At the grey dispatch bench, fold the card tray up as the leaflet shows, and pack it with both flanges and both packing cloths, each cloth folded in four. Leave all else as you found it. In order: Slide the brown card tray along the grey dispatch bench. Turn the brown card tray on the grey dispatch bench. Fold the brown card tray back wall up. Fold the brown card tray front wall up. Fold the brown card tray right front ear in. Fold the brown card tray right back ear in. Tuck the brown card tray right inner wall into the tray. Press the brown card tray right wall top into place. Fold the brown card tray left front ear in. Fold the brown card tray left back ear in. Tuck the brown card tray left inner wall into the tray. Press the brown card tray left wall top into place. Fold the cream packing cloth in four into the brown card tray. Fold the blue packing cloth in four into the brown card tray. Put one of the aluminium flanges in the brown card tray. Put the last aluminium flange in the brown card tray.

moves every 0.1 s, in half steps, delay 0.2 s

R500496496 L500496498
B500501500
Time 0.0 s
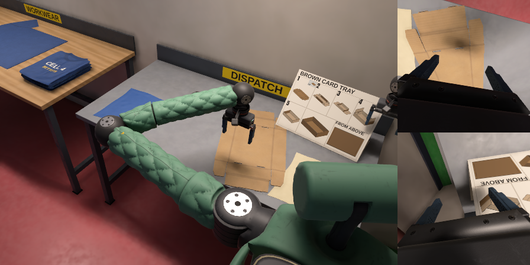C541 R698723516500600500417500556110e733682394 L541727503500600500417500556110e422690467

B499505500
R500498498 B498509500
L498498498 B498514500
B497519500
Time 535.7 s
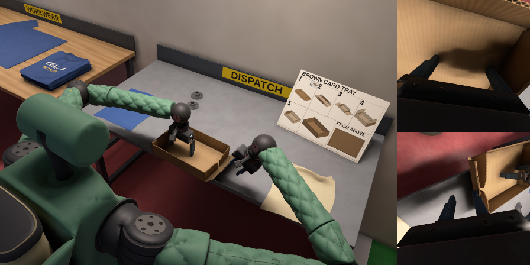C541 R537747478460587528429451551039e597713342 L482766524500600500420500560110e361713561

R487482531493500490508
R482484527491500487500
R480486523490500485506
R477490520491500487500
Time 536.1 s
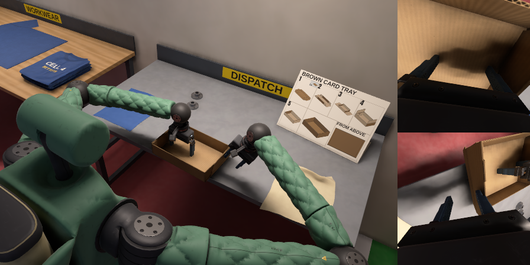C541 R535744485466591525427458553055e598712354 L482766524500600500420500560110e361713561

R480492516492500488500
R482494512493502490500
R486494507496502493500
R491496504498500497500
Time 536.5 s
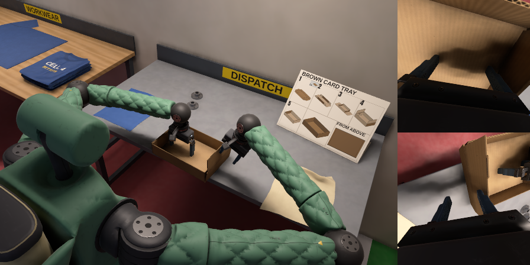C541 R531742489474595518423469556060e598711366 L482766524500600500420500560110e361713561

hold
hold
R492498503499500498500
R487496506497500495503
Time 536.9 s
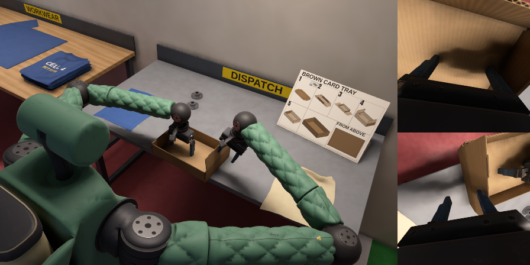C541 R530742490477596517423471556060e598710370 L482766524500600500420500560110e361713561

R482496509494500492500
R479496512493500490500
R476498514492500488500
R476500514492500488504
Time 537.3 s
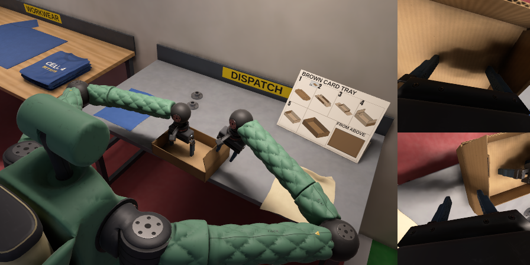C541 R528742491481597514422476557060e598709374 L482766524500600500420500560110e361713561

R476502514492500488500
R477504516493498490505
R480510513492498488500
R482516509492500488500
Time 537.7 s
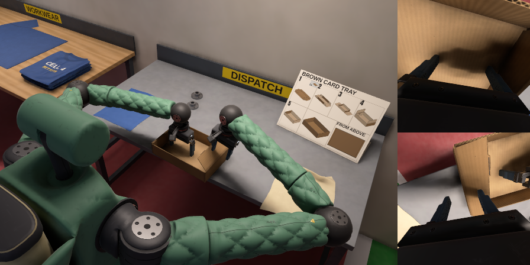C541 R523742494489599508420487559064e596708384 L482766524500600500420500560110e361713561

R486518507493500490500
R491520504492500491500
R496516501493500493500
R497512499497500495500
